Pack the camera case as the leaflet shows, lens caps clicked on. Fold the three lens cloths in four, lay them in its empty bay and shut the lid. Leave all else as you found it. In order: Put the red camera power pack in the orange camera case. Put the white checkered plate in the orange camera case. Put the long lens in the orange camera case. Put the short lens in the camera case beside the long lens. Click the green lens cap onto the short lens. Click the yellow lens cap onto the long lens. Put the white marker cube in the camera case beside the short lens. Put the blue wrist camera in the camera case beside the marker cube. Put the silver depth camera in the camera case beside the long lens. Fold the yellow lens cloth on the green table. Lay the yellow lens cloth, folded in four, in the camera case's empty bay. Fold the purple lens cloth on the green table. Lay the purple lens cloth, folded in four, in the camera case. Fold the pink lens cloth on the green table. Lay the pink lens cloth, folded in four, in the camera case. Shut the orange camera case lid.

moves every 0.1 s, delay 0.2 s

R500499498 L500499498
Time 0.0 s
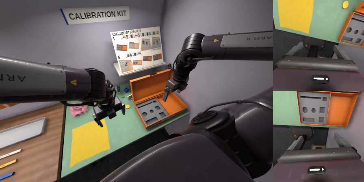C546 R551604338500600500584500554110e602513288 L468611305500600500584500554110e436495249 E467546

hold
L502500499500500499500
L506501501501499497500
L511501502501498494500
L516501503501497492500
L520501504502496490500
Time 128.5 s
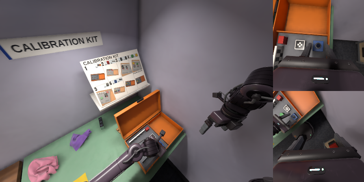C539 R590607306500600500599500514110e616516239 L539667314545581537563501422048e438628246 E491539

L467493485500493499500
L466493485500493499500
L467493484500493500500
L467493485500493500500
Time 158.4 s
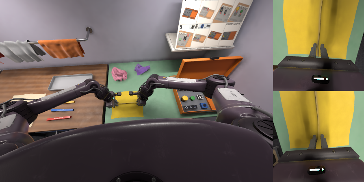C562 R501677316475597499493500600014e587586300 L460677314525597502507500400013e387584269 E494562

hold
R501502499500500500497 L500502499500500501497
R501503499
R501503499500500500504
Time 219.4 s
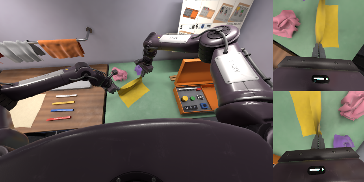C562 R510650364482598488444500583002e565549318 L465650334534591523556500417002e383566275 E494562

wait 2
R502504496500499500500 L503503493
R504509493500498500500 L507507488500499500500
R505511492500497500500 L508508486500498500500
R505510492500497500500 L508507487500497500500
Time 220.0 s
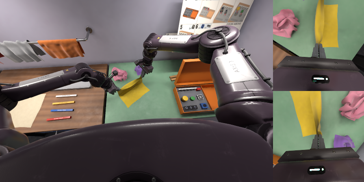C562 R511651363482598488443500582002e565549318 L466651332534591523556500417002e383566275 E494562

R504511492500497500500 L508508486500497500500
R504511492500497500500 L508508486500498500500
R504510493500498500500 L507508486500498500500
R505509493500498500500 L507508487500498500500
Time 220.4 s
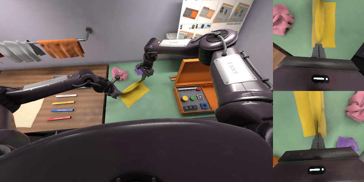C562 R512657361483598487440500580002e566552317 L469654327533591524559500419002e383569274 E494562

R506510493 L507509489500498500500
R506510494501499500500 L507511490500498500500
R506510494501498500500 L508512491500498500500
R505509494 L508513491500498500500e505506504
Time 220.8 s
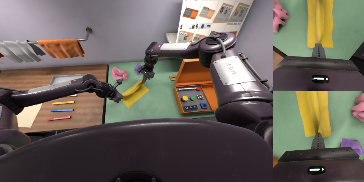C562 R514661358483598486438500578002e567554317 L472659322532591525561500421002e384572274 E494562

R505509494500499499500 L507512491501498500500
R505510494500498499500 L506512491501498500500
R505510494 L507512490500498500500
R505509494501499500500 L507512491500498500500
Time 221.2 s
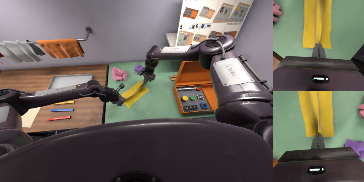C562 R516666356484598486436500577002e568556317 L475664318532591526564500423002e386575274 E494562

R505510494502499499500 L506512492
R505512494 L505512493
R504512495501500498500 L504512494
R504510496 L504511495
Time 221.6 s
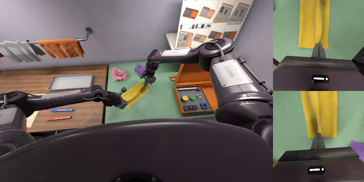C562 R518671354486598488434500575002e569558316 L478670315531591527565500424002e388579274 E494562

R502506496501500499500 L502507496
hold
hold
hold
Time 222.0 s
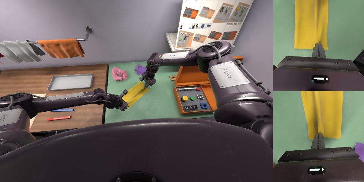C562 R519674352487599489434500575002e569560316 L479674313531591527565500424002e389581274 E494562

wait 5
R501499499 L502500497
R502500498 L504500495
R503500497 L505501494
R503500496 L504501495
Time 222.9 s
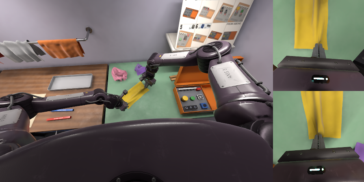C562 R519674352487599489434500575002e570560316 L480674313531591527565500424002e389582274 E494562

R503500496 L504501495
R502501497 L504501495
L502500496
hold
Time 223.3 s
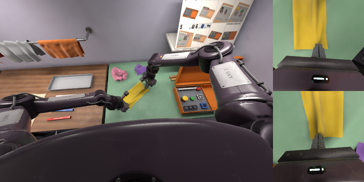C562 R520675351487599489434500575002e571560316 L481675311531591527565500424002e390582274 E494562

L500500499
hold
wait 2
L500500498
hold
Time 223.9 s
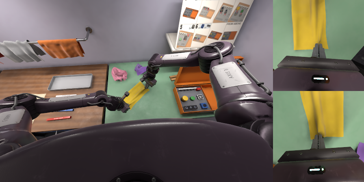C562 R520675351487599489434500575002e571560316 L482675310531591527565500424002e390583274 E494562

hold
hold
R501498498500500500538e498497500 L500499498500500500532
R502498497e498497501
L501499498
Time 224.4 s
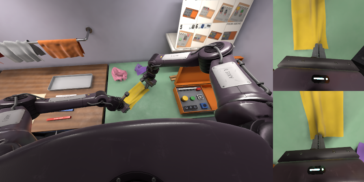C562 R520675351487599489434500575002e571560316 L482675310531591527565500424002e390583274 E494562

hold
hold
hold
hold
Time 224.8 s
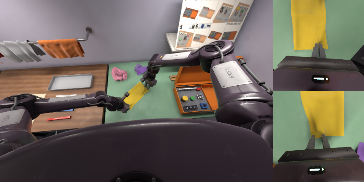C562 R521675351487599489434500575030e571559316 L482675310531591527565500424009e390583274 E494562

hold
hold
hold
R502489499 L500490498
R503479499 L500480496500500500503e496491503
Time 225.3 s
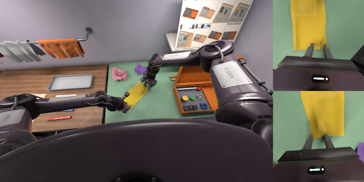C562 R521675351487599489434500575040e571559316 L482675310531591527565500424034e390583274 E494562

R503475499 L500475496e496489504
R503478498 L500477496
R502486499 L500486498
R501495499
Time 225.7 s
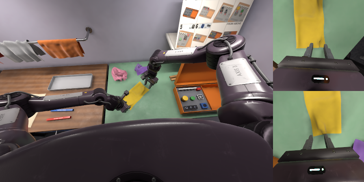C562 R522666351487599489434500575040e574555316 L482666309531591527565500424037e389580275 E494562

hold
hold
hold
hold
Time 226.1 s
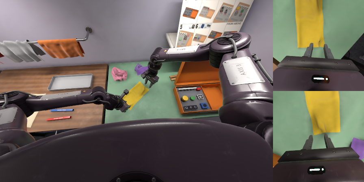C562 R522664351487599489434500575040e576553315 L482664309531591527565500424037e388579275 E494562

hold
R499500493501507500496 L500500508499507501500
R498500487501514500500 L499500517499514503500
R497501484500517500500 L498499521499516503500
R497501484500517500500 L498500520499517503500
R497500484500517499500 L497500520499517503500
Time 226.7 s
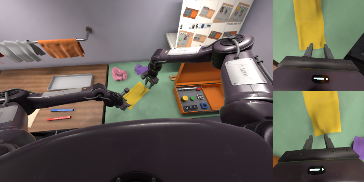C562 R522665348486599491442500582040e579554314 L482664312532592523557501418037e390577277 E494562

R497500484500517499500 L497500520499517503500
R497500484501517500500e508504496 L497500520499517503500
R498501484501517500500e506503497 L497500519499516503500
R498501484500517500500 L497500520499516504500
